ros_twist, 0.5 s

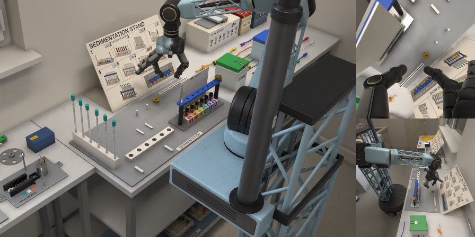R 632 -291 939, -1 1 -100, 79 61 0, 41, tips 0 -34 176, 30 124 157, 0 31 178, -30 122 159. Camera -419 969 1952, 49 -63 -60, -76 -65 6

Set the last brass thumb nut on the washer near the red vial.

twist: {linear: {x: 0.050, y: 0.051, z: -0.098}, angular: {x: 0.00, y: 0.00, z: 0.69}}
gripper: {position: 0.042}
thumb: {thumb_x: 0.000, thumb_y: 0.000, thumb_z: 0.000}
index: {index_x: 0.000, index_y: 0.000, index_z: 0.000}
middle: {middle_x: 0.000, middle_y: 0.000, middle_z: 0.000}
ring: {ring_x: 0.000, ring_y: 0.000, ring_z: 0.000}
